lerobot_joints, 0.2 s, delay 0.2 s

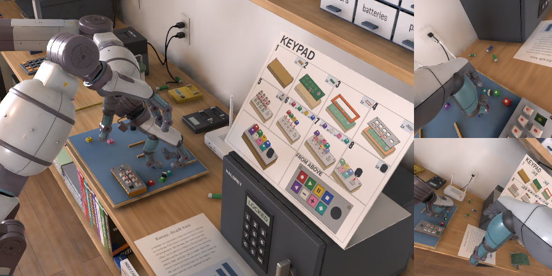R joints 12 78 68 122 88 -98 20, 498 -546 340, 0 0 -100, 100 0 0, 119, tips 21 -14 152, 30 130 154, 6 130 155. L joints 120 -1 -92 97 48 -78 84, 639 -357 44, -4 -9 -100, -94 35 1, 13, tips 24 -35 134, 26 -81 135, 9 -55 93. Torso joints 279. Camera 243 -1536 1018, 34 75 -57, 92 -40 1
{"right_j1.pos": 11.8, "right_j2.pos": 77.8, "right_j3.pos": 68.2, "right_j4.pos": 121.7, "right_j5.pos": 88.3, "right_j6.pos": -98.3, "right_j7.pos": 20.5, "right_grip.pos": 100, "right_thumb_x.pos": 21.3, "right_thumb_y.pos": -13.5, "right_thumb_z.pos": 151.9, "right_index_x.pos": 30.0, "right_index_y.pos": 129.6, "right_index_z.pos": 153.6, "right_middle_x.pos": 5.7, "right_middle_y.pos": 130.2, "right_middle_z.pos": 154.5, "left_j1.pos": 120.1, "left_j2.pos": -1.4, "left_j3.pos": -91.7, "left_j4.pos": 96.6, "left_j5.pos": 48.2, "left_j6.pos": -78.0, "left_j7.pos": 83.9, "left_grip.pos": 11, "left_thumb_x.pos": 24.3, "left_thumb_y.pos": -34.9, "left_thumb_z.pos": 133.5, "left_index_x.pos": 25.8, "left_index_y.pos": -81.1, "left_index_z.pos": 135.1, "left_middle_x.pos": 8.6, "left_middle_y.pos": -54.6, "left_middle_z.pos": 92.8, "t1.pos": 278.5}

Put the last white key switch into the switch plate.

{"right_j1.pos": 11.8, "right_j2.pos": 77.8, "right_j3.pos": 68.2, "right_j4.pos": 121.7, "right_j5.pos": 88.3, "right_j6.pos": -98.3, "right_j7.pos": 20.5, "right_grip.pos": 100, "right_thumb_x.pos": 21.2, "right_thumb_y.pos": -13.5, "right_thumb_z.pos": 151.9, "right_index_x.pos": 30.0, "right_index_y.pos": 129.5, "right_index_z.pos": 153.6, "right_middle_x.pos": 5.7, "right_middle_y.pos": 130.2, "right_middle_z.pos": 154.5, "left_j1.pos": 115.0, "left_j2.pos": 5.1, "left_j3.pos": -87.7, "left_j4.pos": 98.1, "left_j5.pos": 52.3, "left_j6.pos": -60.7, "left_j7.pos": 74.3, "left_grip.pos": 11, "left_thumb_x.pos": 24.2, "left_thumb_y.pos": -34.9, "left_thumb_z.pos": 133.4, "left_index_x.pos": 25.4, "left_index_y.pos": -81.1, "left_index_z.pos": 135.0, "left_middle_x.pos": 8.6, "left_middle_y.pos": -54.6, "left_middle_z.pos": 92.5, "t1.pos": 278.3}
